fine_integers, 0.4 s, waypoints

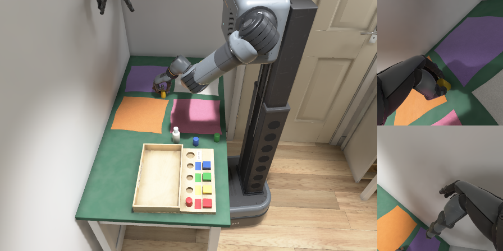R 553 -159 527, 0 0 -100, 100 0 0, 96, tips 17 -13 122, 29 106 123, 6 107 125, -18 107 121. L 395 -219 45, -1 1 -100, -97 25 1, 19, tips 16 -28 123, 25 -63 125, 6 -63 124, -13 -40 59. Base. Camera 378 1017 1051, -7 -69 -72, -100 10 0
55254,-15933,52671,-22202,-22215,-2,9600,1682,-1270,12194,2906,10595,12350,560,10699,12462,-1797,10678,12109,39491,-21902,4459,19193,-24839,-148,1905,1609,-2759,12330,2498,-6334,12507,560,-6294,12426,-1325,-4012,5932,0,0,0

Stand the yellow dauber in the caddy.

55243,-15911,52677,-22205,-22214,-5,9600,1682,-1267,12194,2905,10593,12350,560,10697,12462,-1797,10676,12109,39486,-21574,8373,19193,-24840,-144,413,1727,-3545,12211,2496,-5810,12377,560,-6055,12344,-1324,-4112,5870,3,2,4
